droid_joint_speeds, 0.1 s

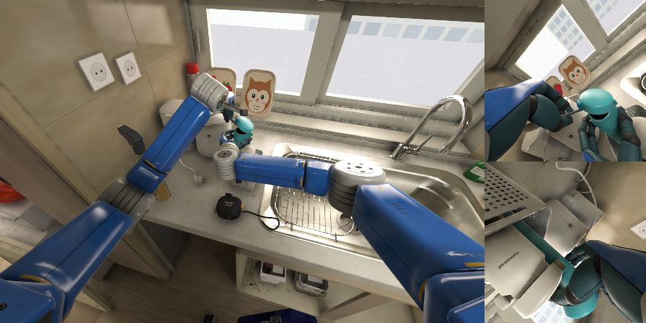R joints 66 19 -76 77 -12 -71 6, 728 19 1138, 76 -63 -16, 61 78 -15, 59, tips 15 9 124, 22 84 125, 4 82 125. L joints 54 17 -24 86 14 -79 29, 727 64 1222, 26 -1 -97, -96 14 -26, 0, tips 11 -40 123, 21 -52 124, 5 -50 123. Torso joints 801. Base. Head 0 45. Camera 135 21 1596, 71 -1 -71, 0 -100 1

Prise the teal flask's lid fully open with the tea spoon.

[0.00, 0.02, 0.00, 0.05, -0.01, -0.03, 0.00, 0.54, 0.000, 0.000, 0.000, 0.000, 0.000, 0.000, 0.000, 0.000, 0.000, -0.06, 0.15, 0.11, 0.15, 0.03, -0.03, -0.04, 1.00, 0.000, 0.000, 0.000, 0.000, 0.000, 0.000, 0.000, 0.000, 0.000, 0.001, 0.000, 0.000, 0.00, 0.00, 0.00]
